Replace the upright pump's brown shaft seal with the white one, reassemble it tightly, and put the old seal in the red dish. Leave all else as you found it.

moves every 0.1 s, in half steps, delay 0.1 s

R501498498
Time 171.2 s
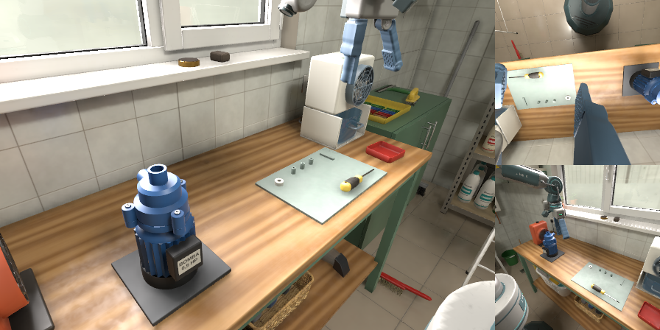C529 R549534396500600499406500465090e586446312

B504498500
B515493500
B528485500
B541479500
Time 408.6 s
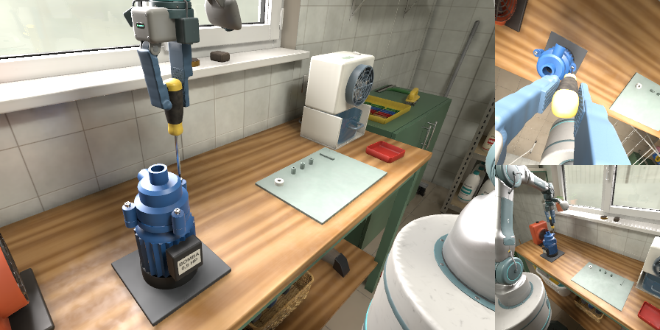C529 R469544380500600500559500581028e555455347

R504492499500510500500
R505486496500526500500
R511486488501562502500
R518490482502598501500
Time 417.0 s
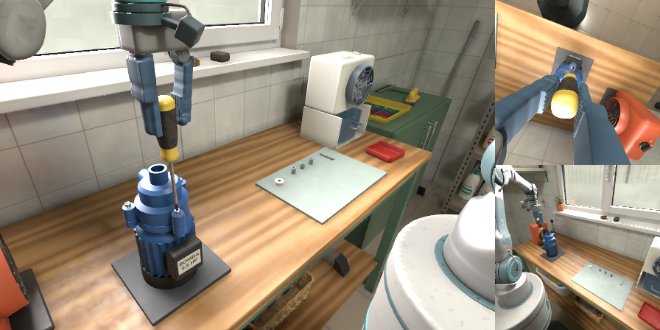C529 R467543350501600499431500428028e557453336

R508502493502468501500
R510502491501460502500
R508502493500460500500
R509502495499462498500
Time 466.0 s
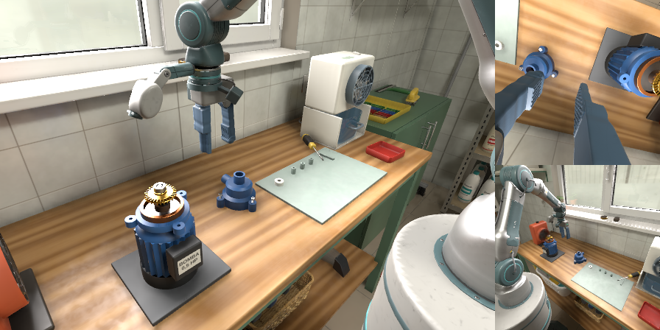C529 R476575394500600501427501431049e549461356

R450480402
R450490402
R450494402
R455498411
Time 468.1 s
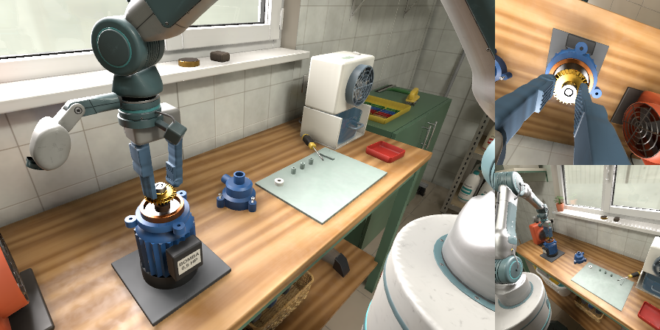C529 R458580361500600500427500431033e538466344

R504498499500500500466
hold
hold
hold
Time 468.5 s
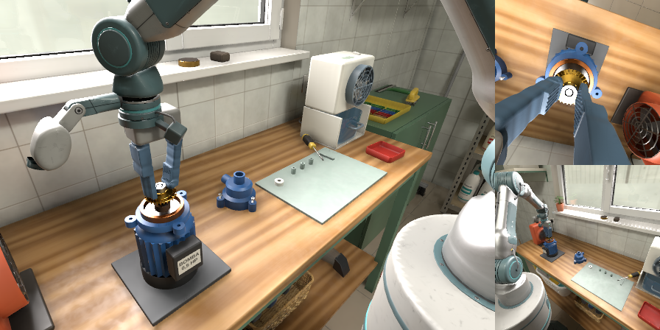C529 R458580362501600499427500431022e538465344

hold
R501498498
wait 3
R501496498
R501492498
R501488498
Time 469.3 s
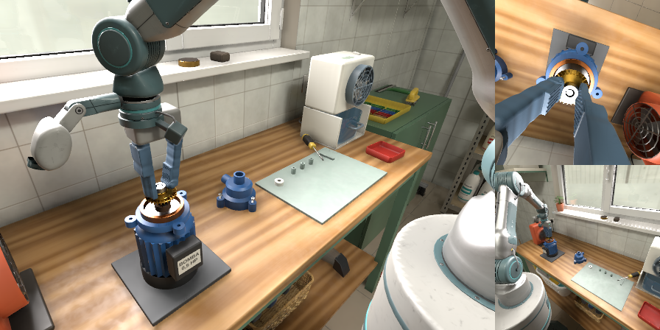C529 R458580362501600500427500431022e538466344

R501484498501500502500
R501484498
R502484499
R502486499
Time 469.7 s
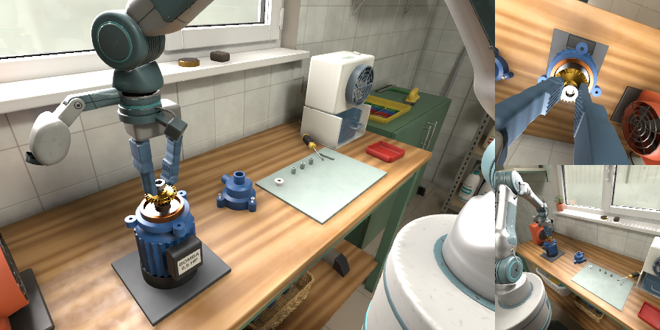C529 R458578361500600500427500431022e538465344

R504490501
hold
hold
hold
R502490499
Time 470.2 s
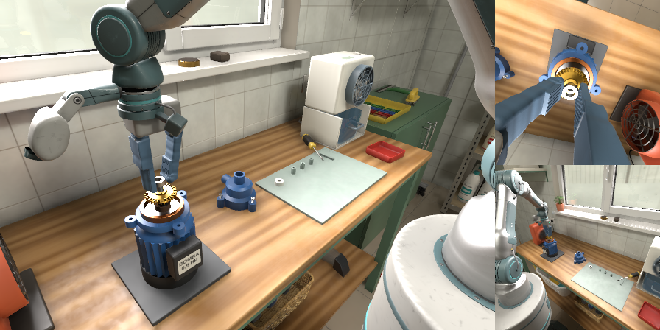C529 R458577362500600500427500431022e539464344

R504482499
R514472504
R525470514
R545474526
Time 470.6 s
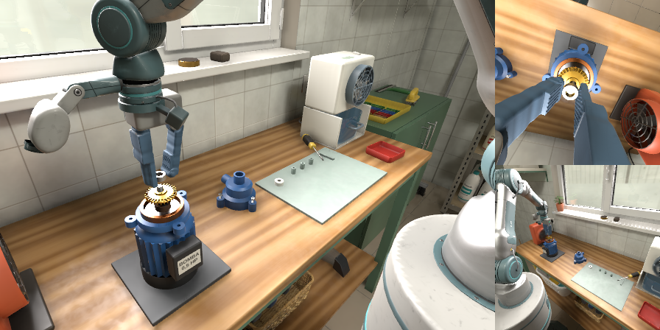C529 R459573362500600500427500431022e541463344

R564482540
R581492549
R590500557501500498500
R595506560
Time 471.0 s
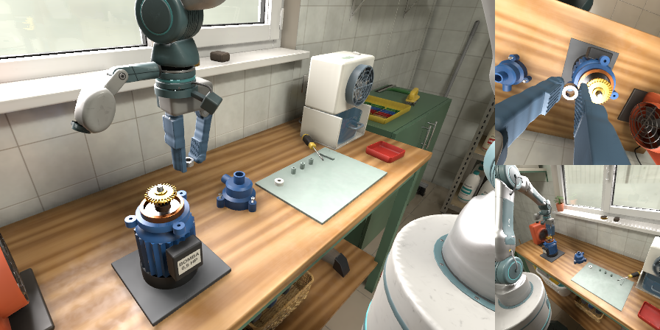C529 R473571371499600499427499431022e550458346

R595508560
R594512558
R592518558
R590526557
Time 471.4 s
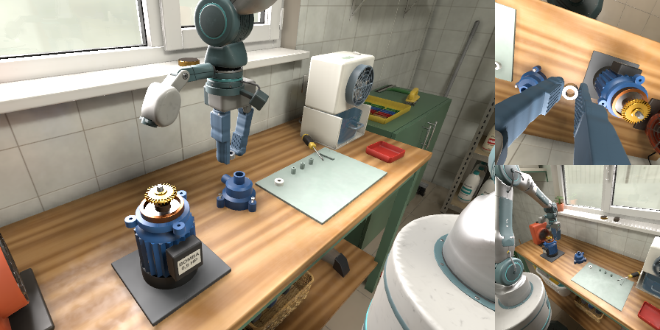C529 R492573384500600500427499431022e560453349

R590532557
R587538556
R585544554
R582552551
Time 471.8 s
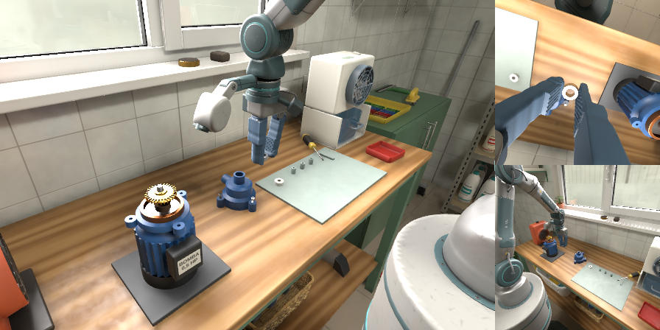C529 R509581396500600499427499431022e566452354

R577560548
R572568546
R569572544
R564578540
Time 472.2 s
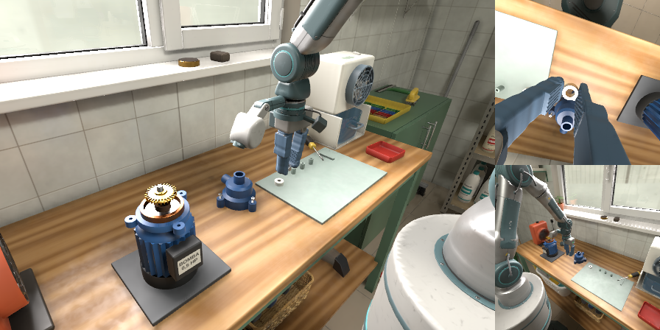C529 R525594406500600499427500431022e567454362

R556584536
R548592530
R540594524
R528588517
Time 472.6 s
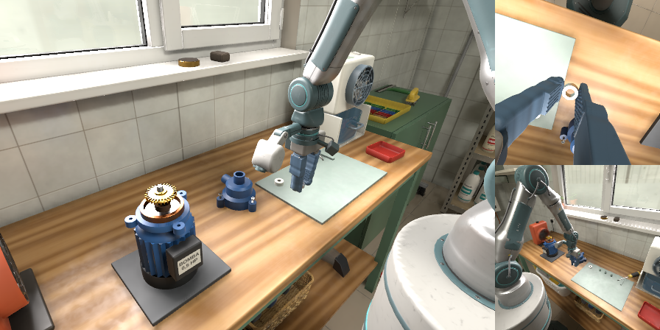C529 R537615414500600499427500431022e562465380

R518578511
R510556505
R504536501
R504514499
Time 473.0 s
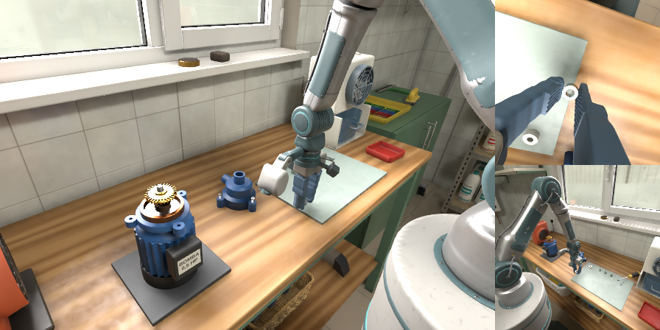C529 R539628416500600500427500431022e558473389

R502504499
hold
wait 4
R499498498
hold
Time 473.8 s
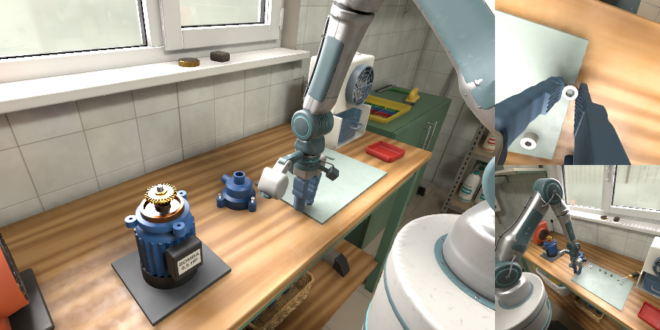C529 R539629416500600500427500431022e558474390

hold
hold
R502502499
R504508501
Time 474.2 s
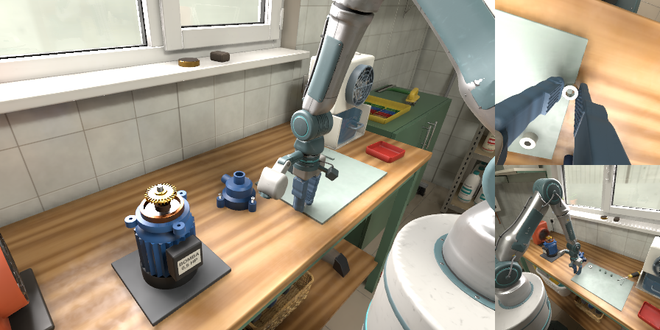C529 R539629416500600500427500431022e557474390

R504510501
R502510501
R502506499
R501504498
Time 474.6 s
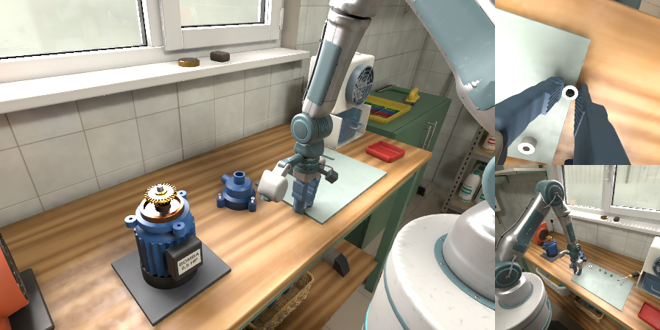C529 R539631416500600500427500431022e557476391

hold
hold
R502498499
hold
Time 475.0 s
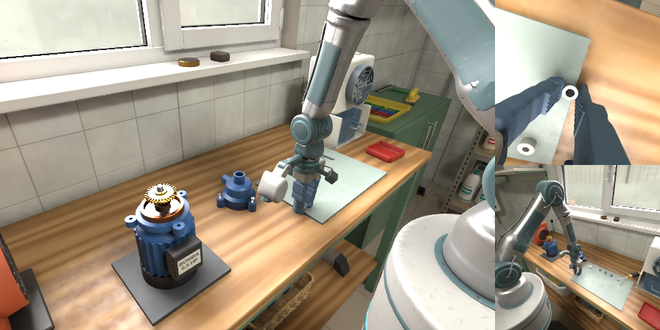C529 R539632416500600500427501431022e557476391

hold
hold
R501498498500500500510
R501498498500500500506
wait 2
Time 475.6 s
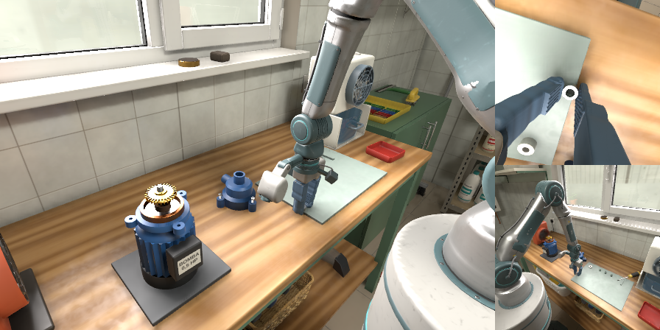C529 R539632416501600500427500431022e557476391

hold
hold
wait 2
R501494498500500500540
R499486498501500502540
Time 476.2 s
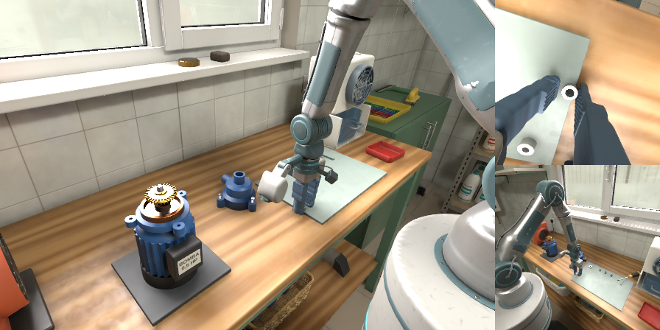C529 R539632416501600500427500431028e557476391

R499466496501500502540
R499444496500500500530
R493420492
R486404487
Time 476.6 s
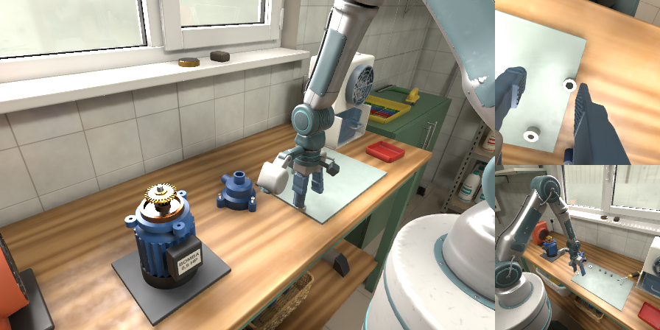C529 R538624415500600500427500431072e559472387

R477398480
R467402472
R454408465
R443414461
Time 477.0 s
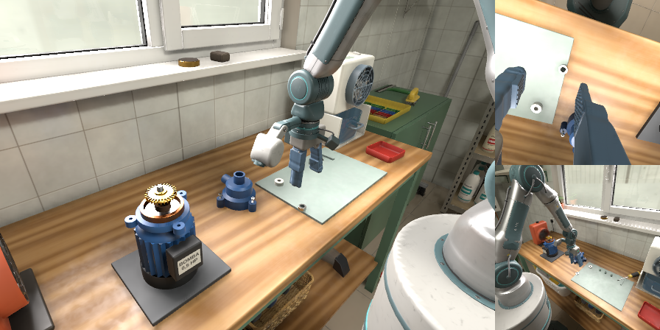C529 R533603411500600501427500432072e565459373

R437422456
R431428451
R426434449
R423440445
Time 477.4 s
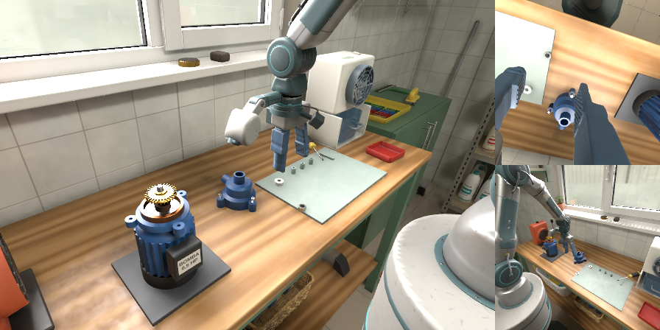C529 R519588402500600501427501432072e567453360

R420450442
R416456441
R414462440
R413466438
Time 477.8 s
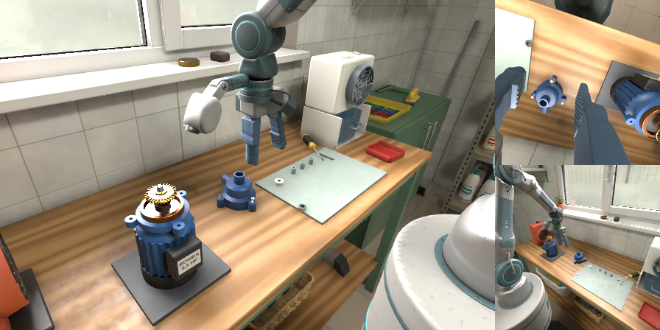C529 R499577389501600501427501431072e564452351

R412474436
R412480436
R410488437
R410494437
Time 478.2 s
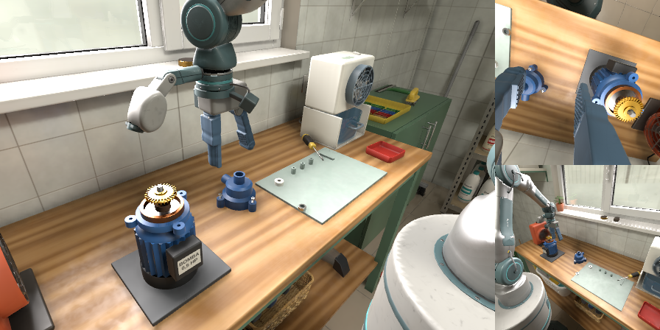C529 R483573378501600501427501431072e557454348

R410496435
R412496436
R418498443
R431498451
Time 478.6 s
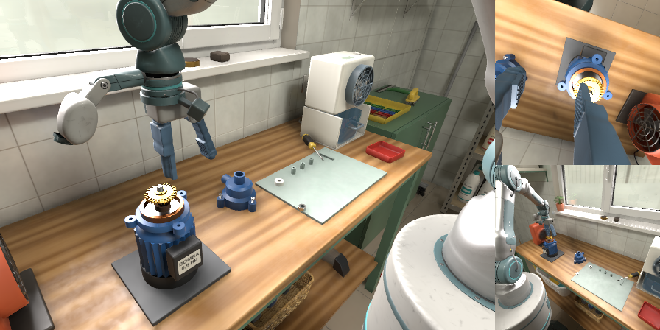C529 R464572364501600500427501431072e546460344

R452498464
R470498477
R488498489
hold
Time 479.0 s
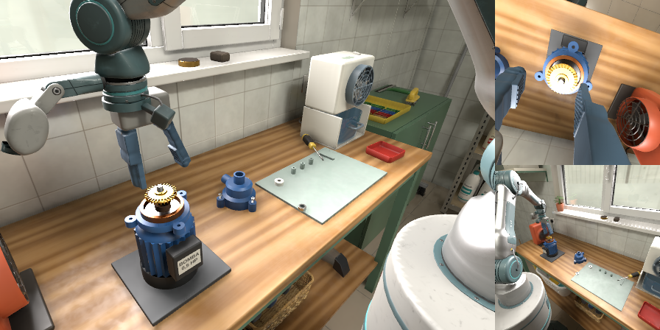C529 R454573358501600500427501431072e538465342

hold
hold
hold
R502504499
R502512499501500502500
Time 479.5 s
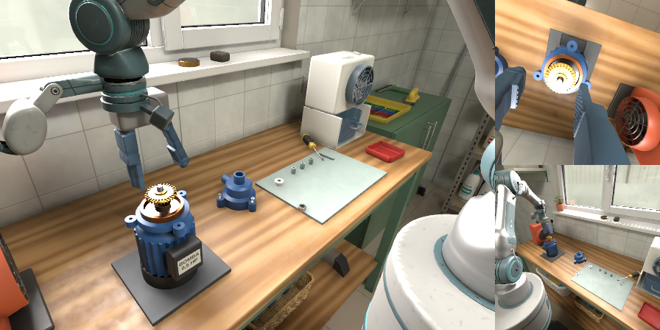C529 R454573358501600500427500431072e538465342

R504526499
R504536499
R504542499
R502540499
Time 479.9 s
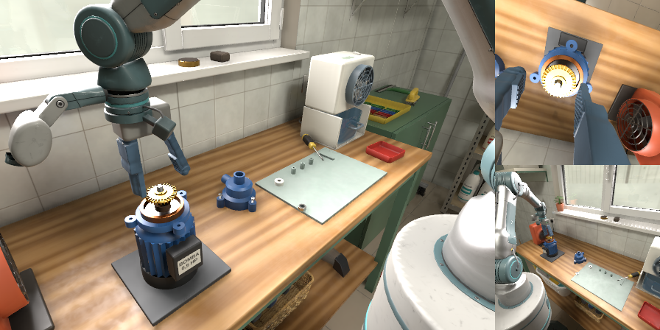C529 R454579358500600500427500431072e536467342

R504532499
R504522501
R504512501
R504504499
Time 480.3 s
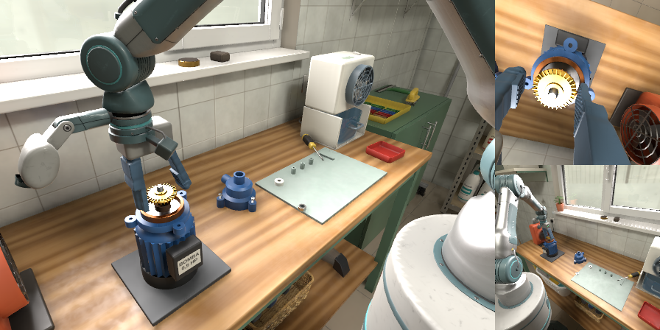C529 R455586358500600500427500431072e534469343

hold
hold
hold
hold
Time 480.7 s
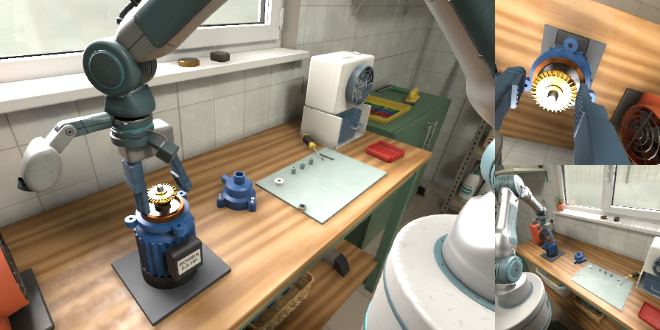C529 R455586358500600500427500431072e534469343

R502498499500500500460
R502498499500500500460
R502496499500500500460
R501496498500500500460
R501496498500500500490
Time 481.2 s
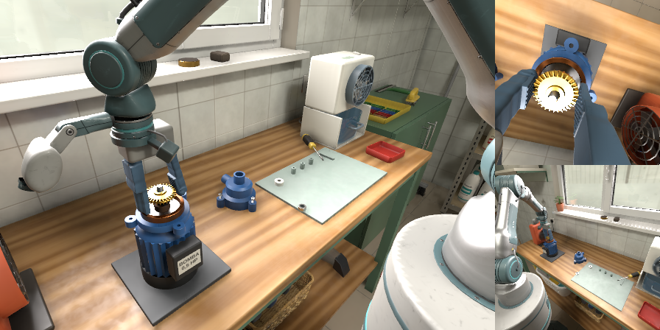C529 R455586358500600500427500431058e533469343

R501496498500500500490
R501496498501500502490
hold
hold
hold
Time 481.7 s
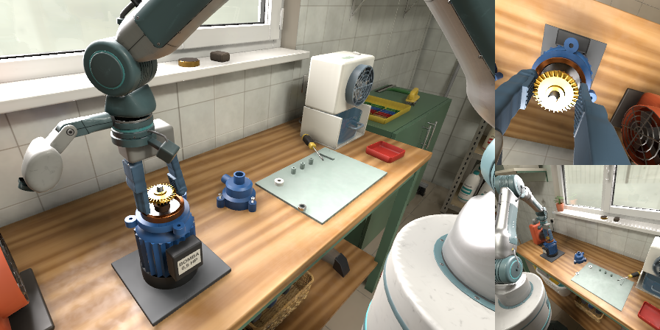C529 R455586358500600500427500431058e534469343

hold
R501494498
R501488498
R501476498
R504464499
R504450499
R505442503
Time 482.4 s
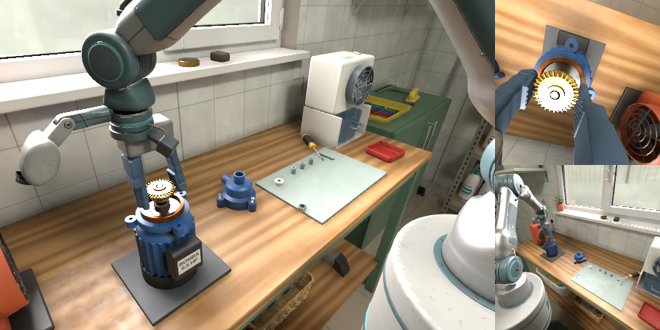C529 R455583358500600500427500431058e535467343

R510442514
R521452529
R532466553
R542484571
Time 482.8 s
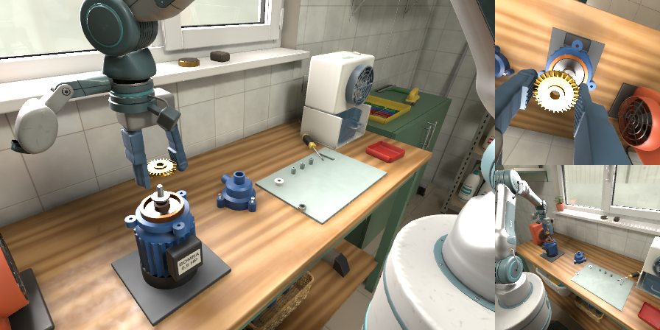C529 R456572361499600500427500431058e540463343

R550496585
R554504590
R555510594
R555516594
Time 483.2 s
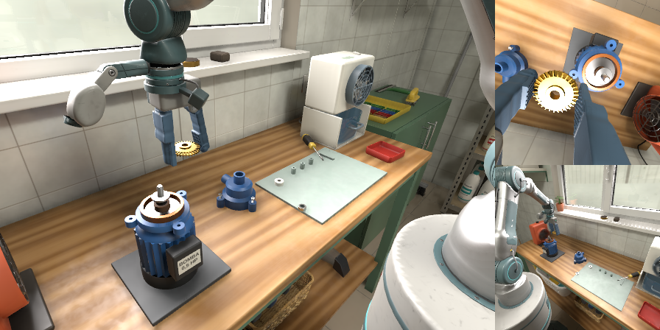C529 R467572381499600500427499431058e547461352

R554524592
R553532589
R550540585
R547548582501500498500
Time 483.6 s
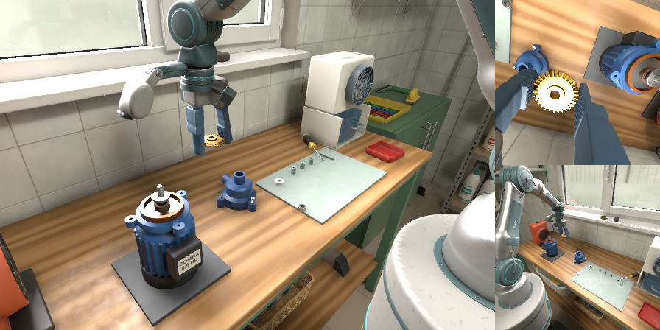C529 R477578400499600499427499431058e549463361

R543558577
R542568571
R537578562
R532582553
